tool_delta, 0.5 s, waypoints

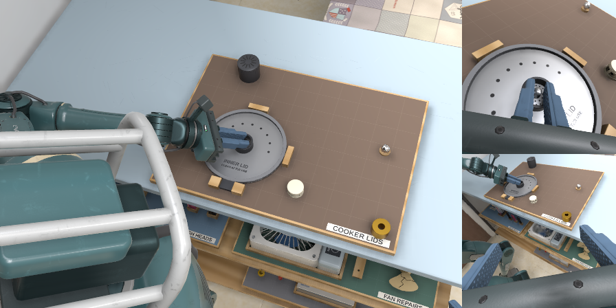R 192 760 155, -28 52 81, 94 -1 34, 110. L -73 967 618, 80 57 19, 23 0 -97, 14. Base. Camera 1013, -9 85 51, 99 10 0

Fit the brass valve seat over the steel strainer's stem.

R500500500 L511500493500500500501 B500500500
